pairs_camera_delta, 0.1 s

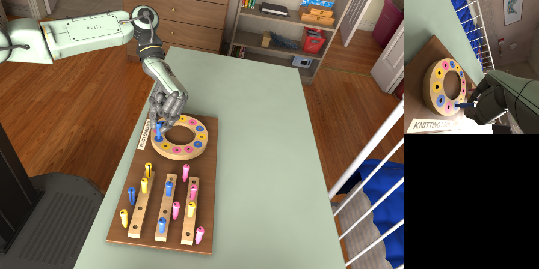R -111 -24 723, -33 93 16, 87 37 -33, 0, tips 19 43 148, 22 69 150, 8 54 75, -14 51 68. Camera 582, 13 -70 -70

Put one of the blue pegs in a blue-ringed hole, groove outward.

position x=-1 y=+3 z=+3 rotation rx=+0.0 ry=-0.1 rz=+0.0 thumb thumb_x=+1 thumb_y=+9 thumb_z=-3 index index_x=+1 index_y=-9 index_z=-3 middle middle_x=+0 middle_y=+0 middle_z=+0 ring ring_x=+0 ring_y=-1 ring_z=+1
